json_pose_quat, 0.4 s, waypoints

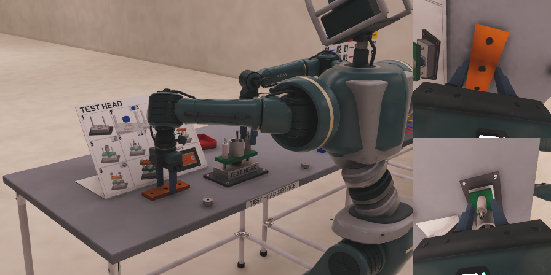R 455 -49 117, 0 0 -100, -100 0 0, 35. L 502 272 19, 0 0 -100, -100 0 0, 54. Base. Camera -645 1149 628, 71 -64 -30, -67 -74 0
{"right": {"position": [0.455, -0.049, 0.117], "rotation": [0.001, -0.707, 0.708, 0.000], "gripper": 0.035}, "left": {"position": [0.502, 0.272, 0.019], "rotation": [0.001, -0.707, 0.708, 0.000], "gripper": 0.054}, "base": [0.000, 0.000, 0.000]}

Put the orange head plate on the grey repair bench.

{"right": {"rotation": [0.001, -0.706, 0.708, 0.001], "gripper": 0.000}, "left": {"position": [0.502, 0.273, 0.014], "rotation": [0.000, -0.710, 0.704, 0.001], "gripper": 0.070}}
